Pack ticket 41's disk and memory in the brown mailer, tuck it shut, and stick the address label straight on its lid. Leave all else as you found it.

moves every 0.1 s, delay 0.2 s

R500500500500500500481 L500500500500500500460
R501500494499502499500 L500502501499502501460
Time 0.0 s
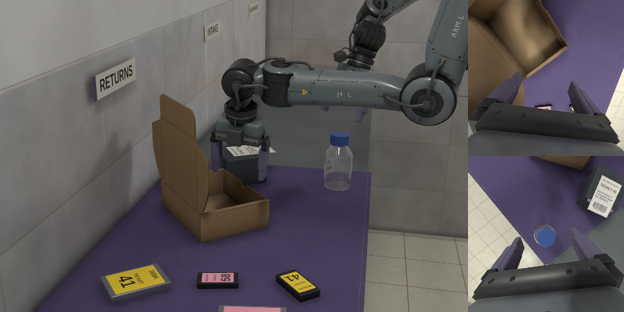C519 R571612635468593483425486564094e651522692 L503622559498599517594508468094e589567516

R504501486498506497500 L500504501496505502460
R507503476496510494500 L499506502494509504500
R508504468494512492500 L498507503492511506500
R509504464494514492500 L499508503491513506461
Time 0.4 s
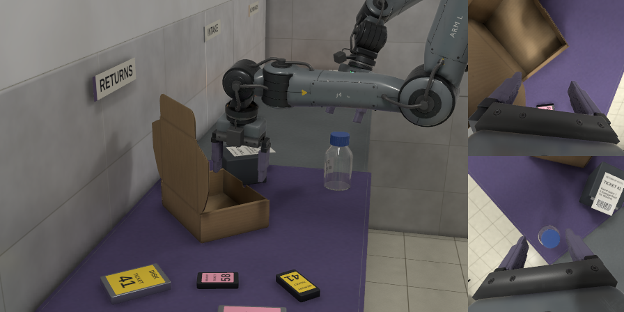C519 R572612631470594482428490569075e651524690 L503623559496599513592508463086e588568515

R510505464494514492500 L498509503491513506500
R510505464494514491500 L499509504491513506500
R509504464494514491500 L498508505491513506500
R509504463494514491500 L498508504491513506500
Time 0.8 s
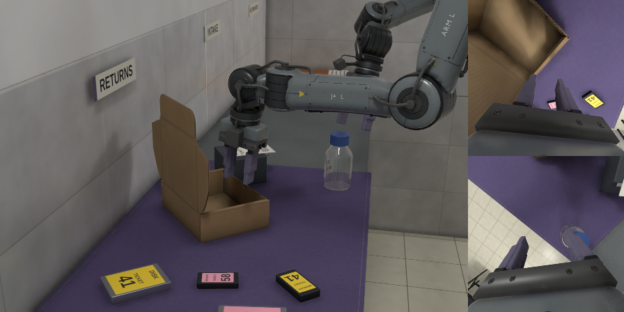C519 R576614616478595479444506583075e649537683 L503627561488599501582510444040e583568508

R510504464494514491500 L499508504491513506500
R510504464494515491500e496524473 L498508504491513506500
R509504464494515492500e498522472 L498508505491513506500
R509504463493514492500e498519474 L498508504491513506500
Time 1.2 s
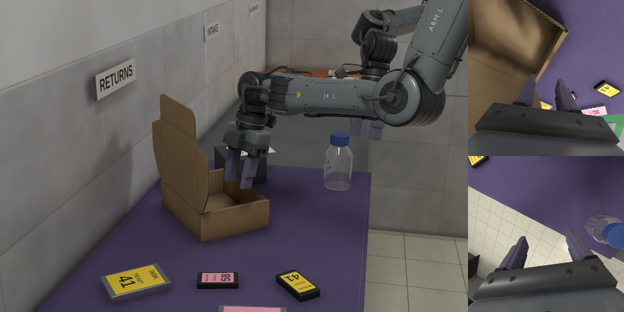C519 R580616600486595474465520592075e645549672 L502631563478597490568508427040e575566502

R510503464493514491500e499517474 L498508505491513506500
R508502469495512492500 L498507504493511505500
R506502477496509494500 L499505503495508503500
R504502485497506497500 L500503502496505502500
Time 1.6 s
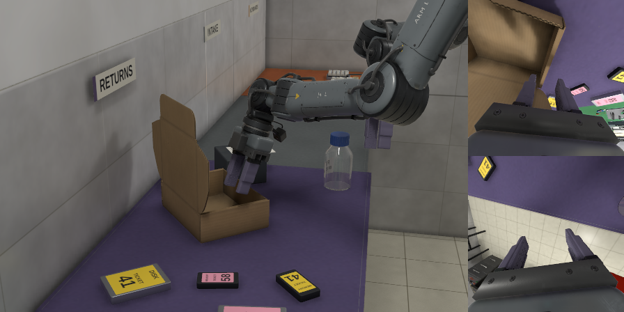C519 R584617584491594467489532594075e644557661 L501634565466592482552502415040e567563500

R502501494 L500501501498503501500
R500500498
R499500500500500500500
L500500501
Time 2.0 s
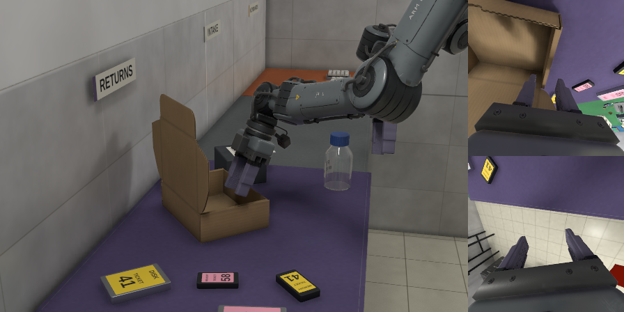C519 R586618578493593465497535594075e645560656 L501636565463591480546499411040e564562500

hold
hold
L500504500
L499511500
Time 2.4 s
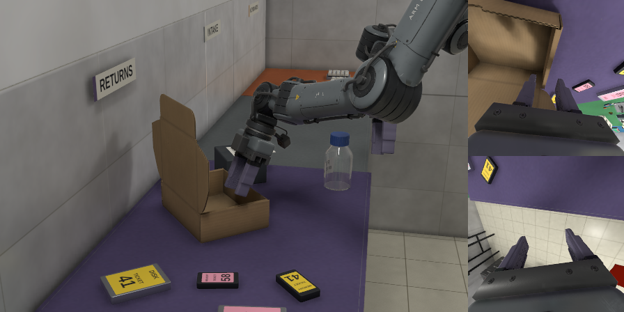C519 R586618578493593465497535594075e645560655 L501636565463591480546500411040e565562500

L500517500
L500521500
L500523500
L500522500
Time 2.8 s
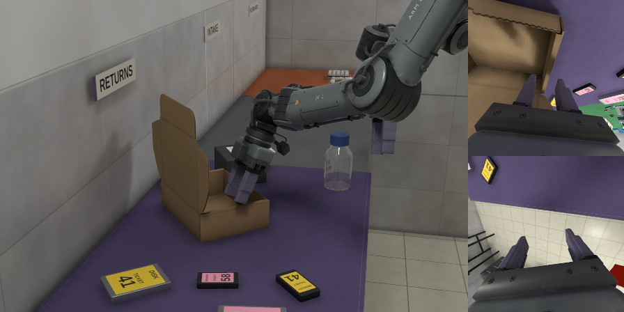C519 R586618578493593465497535594075e645560656 L501641565463591480546500411040e565562502

L500519500
L500516500
L500510500
hold
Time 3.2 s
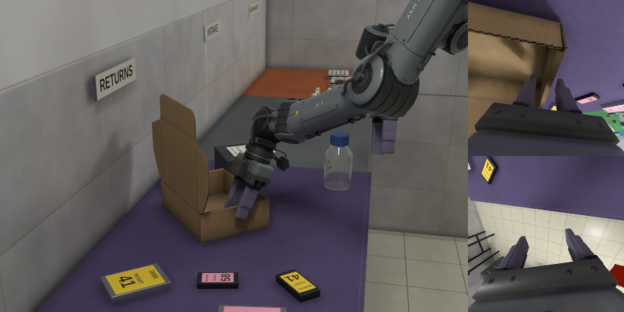C519 R586618578493593465497535594075e645560655 L501650565463591480546500411040e565562507

hold
L500500500500500500493
hold
L500500500
hold
L500500500500500500493
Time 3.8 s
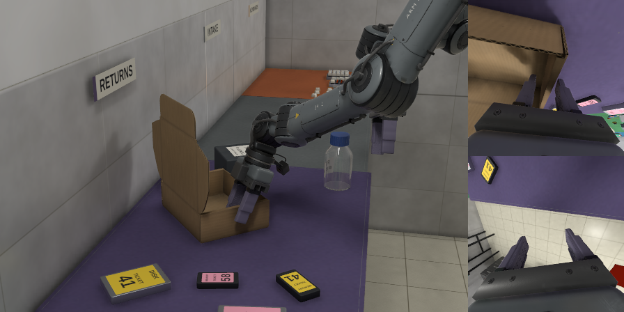C519 R586618578493593465497535594075e645560656 L501652565463591480546500411040e565562508

hold
L500500500500500500493
hold
L500500500500500500493
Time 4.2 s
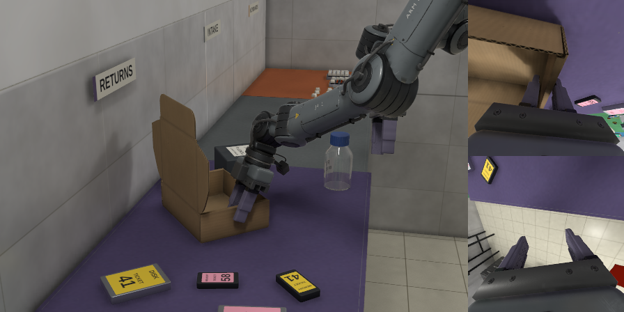C519 R586618578493593465497535594075e645560656 L501652565463591480546500411028e565562508

hold
L500500500500500500494
hold
hold
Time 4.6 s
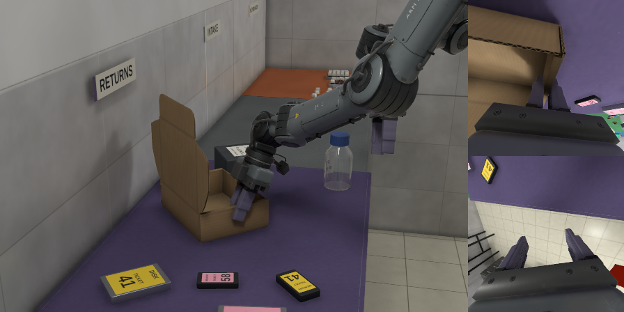C519 R586618578493593465497535594075e645560656 L501652565463591480546500411015e565562508

hold
L501499496500504500500
L501499491500509500500
L501499487500512500500
L500499487500514500500
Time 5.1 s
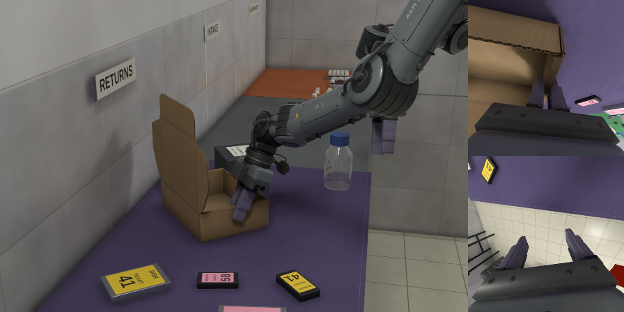C519 R586618579493593465497535594075e645560656 L501652565462591481544500410014e565562507

L501500487500515500500e499499472
L501500487500515500500e498498473
L500500488500514500500e499498476
L500500490500514500500e499497478
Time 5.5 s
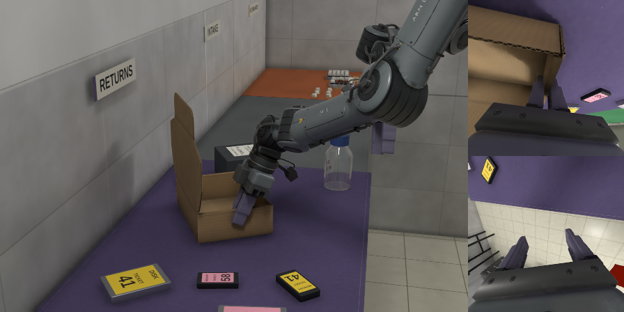C519 R586618578493593465497535594075e645560656 L501652559459591489525500403014e566563495

L500500491500515500500
L500500490500515499500
L500501491500514499500
L500501493500514500500
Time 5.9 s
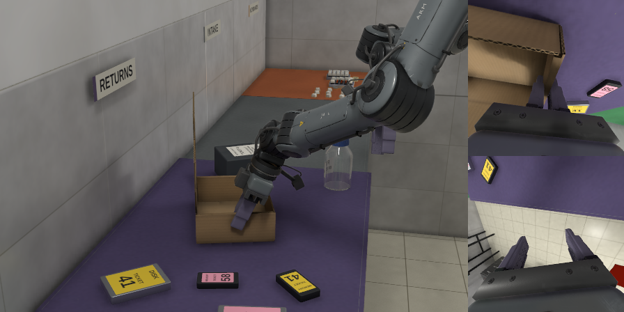C519 R586618578493593465497535594075e645560656 L501652554457590499502500400014e565561485

L500501495500512500500
L500501496500509500520
L500501498500505500500
hold
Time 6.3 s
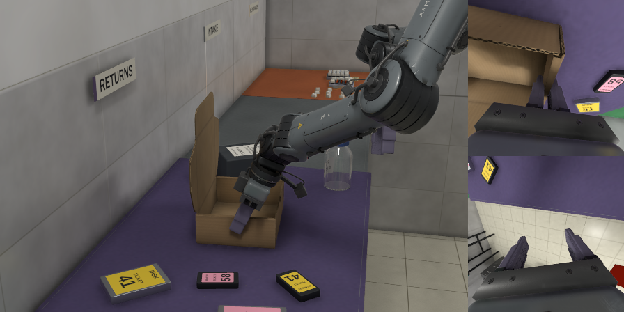C519 R586618578493593465497535594075e645560656 L501652551458591507482500402014e564559478

hold
hold
hold
hold
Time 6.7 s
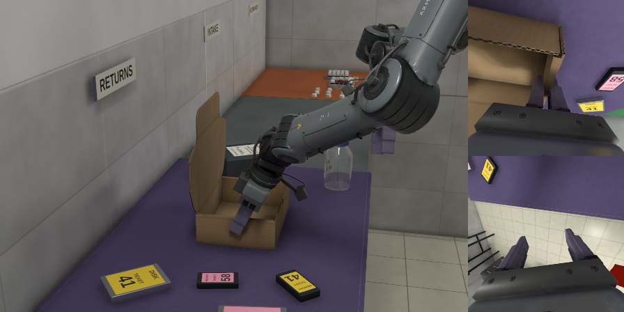C519 R586618578493593465497535594075e645560656 L501652550459591509477500403021e564559477

hold
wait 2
R503504492501503497500 L500490500
R506509483501507494500 L500479499500500500540
R508514473501510491500 L502470493500497500540
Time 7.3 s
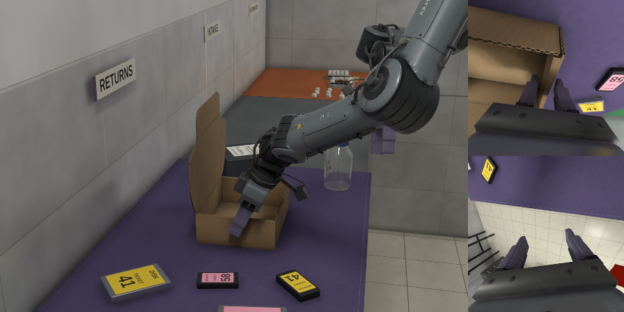C519 R586618578493593465498535594075e645560656 L501652550459591509477500403034e564559477

R511517469503512489500 L506467490500494500540e506496481
R511518466503513489500 L511479482500489500540
R511518466502513489500e500510462 L514494475500484500540
R512518468502513489500e501508462 L517504473500482500536
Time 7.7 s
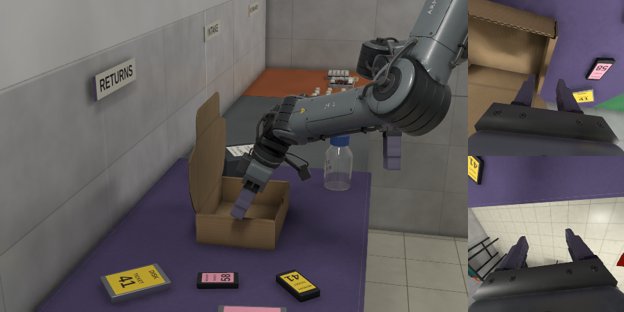C519 R590625566501595468518531593075e642565644 L503639547458590507484500401051e566558470

R511517467503513489500e499506465 L516505472500482500500
R510517467503514489500e497504468 L516506471500482500500
R511517467502514489500e497502471 L517507472500482500500
R511517467502513489500 L518507473500483500500
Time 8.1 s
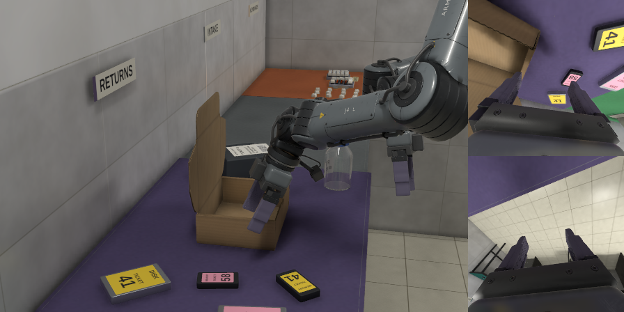C519 R594633551511595471541522588075e642569628 L510640535458591496511500401094e572558464

R511517467502513489500 L517506473500483500500
R510517466502513489500 L516506472499482500500
R510516468502513489500 L517506472499482500500
R508513474502510491500 L517506472500483500500
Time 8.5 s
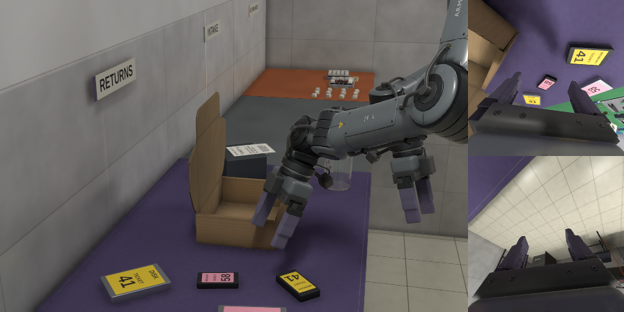C519 R599641536522593470562510578075e640570615 L518643523461591485537500407094e578557458

R506510481502507494500 L517506474500483500500
R503505490501504497500 L514505479500486500500
L510504485500490500500
L505502492500495500500
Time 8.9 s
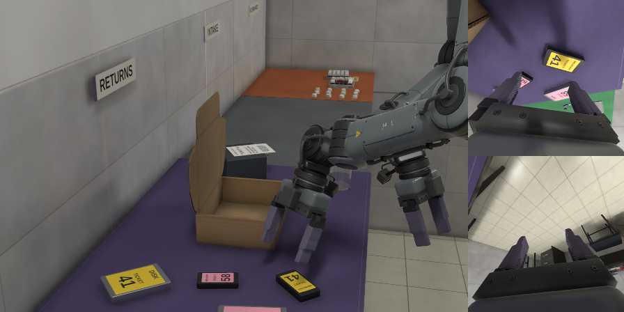C519 R603646526529591470572500569075e636569606 L525645511466591475560500420094e585557455

hold
L500500499
hold
L500500500
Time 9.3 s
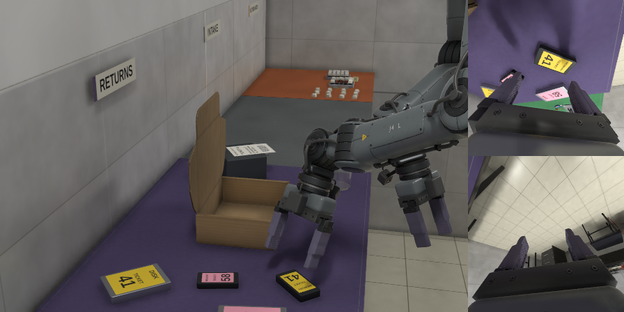C519 R603646526529591469573500569075e636569605 L527646508468591473565500424094e587557454

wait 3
B502502498
B509507494
B518515488
B527523481
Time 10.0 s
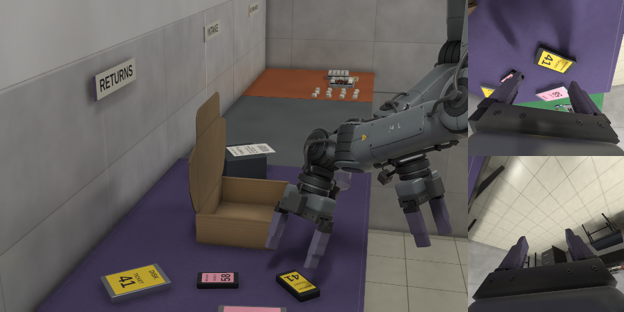C519 R602646526529591469573500569075e636569605 L527646508468591473565500424094e587557453

B535530476
B542535471
L498499500500499500500 B546538468
B549539467
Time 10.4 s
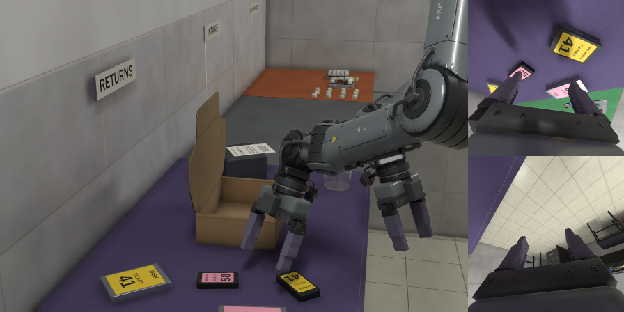C519 R588646521528591468576500565075e626569598 L512646507466591474561500421094e568557449

L500500500 B549539467
B548538467
B544536469
B538532473
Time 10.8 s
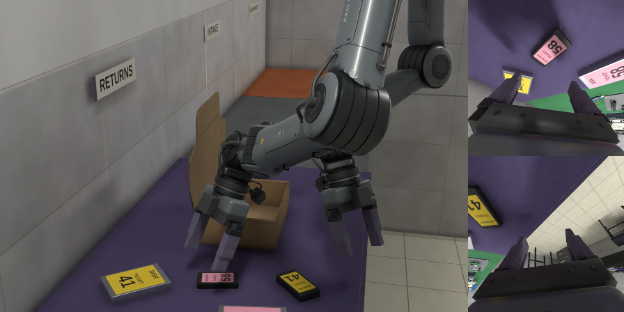C519 R560646513524591465582500557075e605569587 L482646507464591477553500415094e533557444

B531526478
B523519484
B514512490
hold
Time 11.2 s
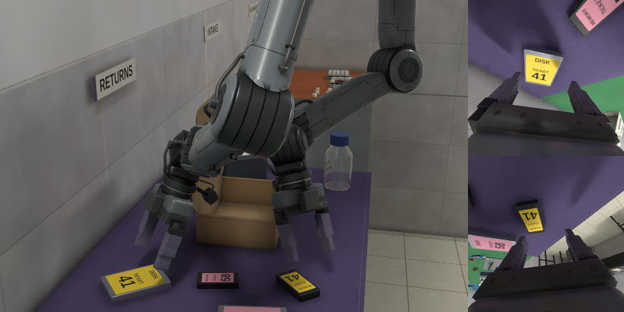C519 R536646509521591463587500549075e588569579 L458646509462591481546500411094e504557443

hold
hold
hold
hold
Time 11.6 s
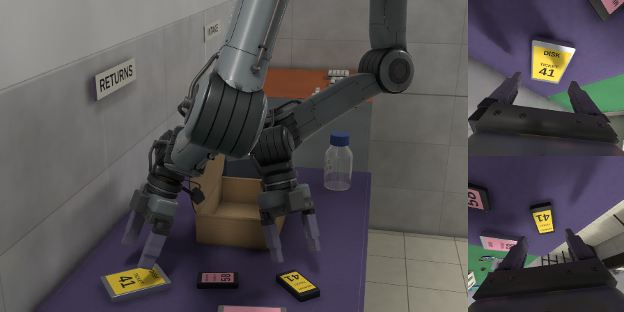C519 R531646508521591463588500548075e584569577 L453646510462591481544500410094e498557443

hold
R500502500 L500502500
R500509497 L497509498
R500518495 L495518497
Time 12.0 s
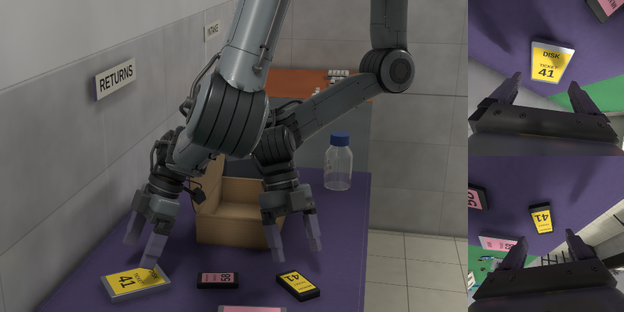C519 R531646509520591463588500548075e584569577 L454646510462591481544500410094e498557443

R501523494 L494523496
R502524495 L495524497
R502522496 L495522497
R501517497 L497517498
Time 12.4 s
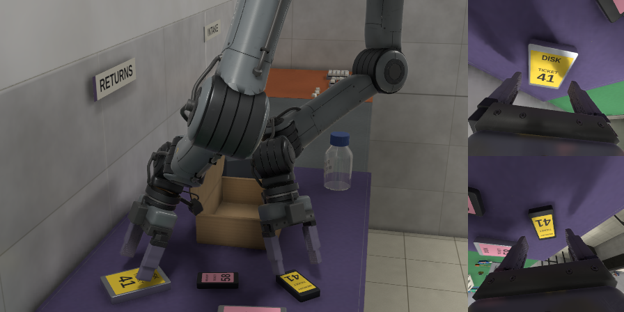C519 R531653507521591463588500548075e580570579 L452653509462591481545500410094e499558445

R501509498 L498509499
hold
hold
R500500500500500500460 L500500500500500500460
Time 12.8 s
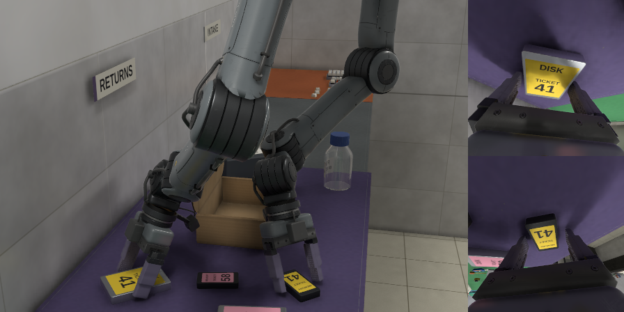C519 R532660505521591463588500548075e576570579 L450660508462591481544500410094e499560449

R500500500500500500460 L500500500500500500460
R500500500500500500460 L500500500500500500460
hold
R500500500500500500460
R500500500500500500460 L500500500500500500460
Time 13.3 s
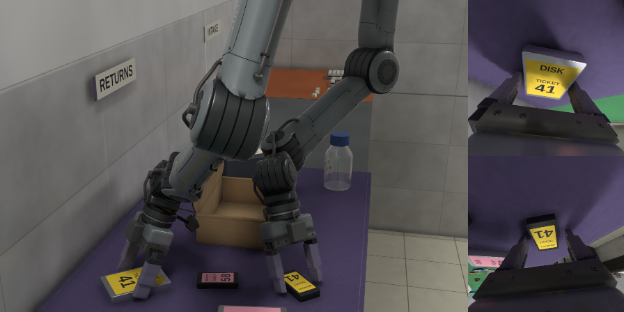C519 R532660505520591463588500548066e576570579 L450660508462591481544500410093e499560449

R500500500500500500490 L500500500500500500490
R500500500500500500490 L500500500500500500490
R500500500500500500490 L500500500500500500490
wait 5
R500490500 L500490500
R500479501 L502479501
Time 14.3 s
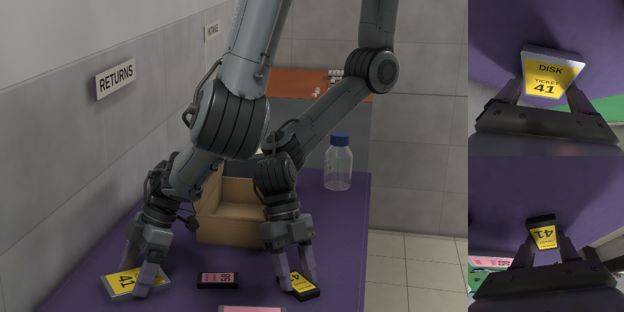C519 R532660505521591463588500548046e576570579 L450660508462591481544500410083e499560449

R503470508500502500500 L510470503500502500500
R506467520500505500500 L519466507500504500500
R511473535500508500500 L534471512500506500500
R513482545500511500500e545495510 L544480515500508500500
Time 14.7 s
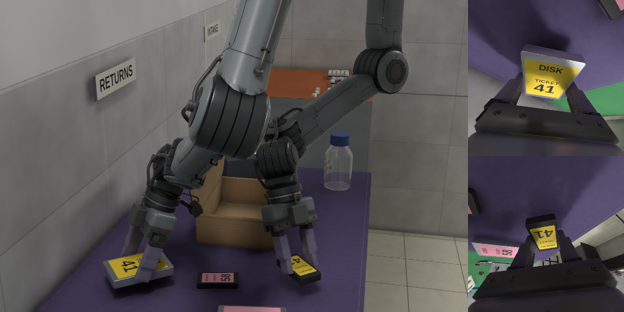C519 R533650508519591462589500546046e582570580 L453650509462591482543500409083e499558445

R515486549500512499500 L548485517500509500500
R515487549500512499500 L549486517500509500500
R514488551500512500500 L549487517500510500500
R514488551500512500500 L549487518500510500500
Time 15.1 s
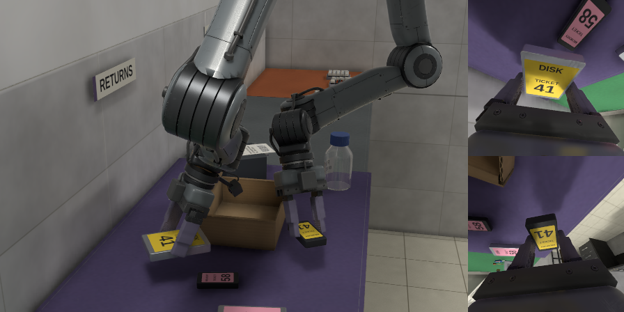C519 R538641527513590459595500531046e600568583 L472641516460591487531500405083e491553442

R514487550500512499500 L546489524499510500500
R514487550500512499500e523491515 L540491532499511500500
R515487550501512500500e522489537 L533494543500512500500
R515487550500512500500e521485556 L526498549500511499500
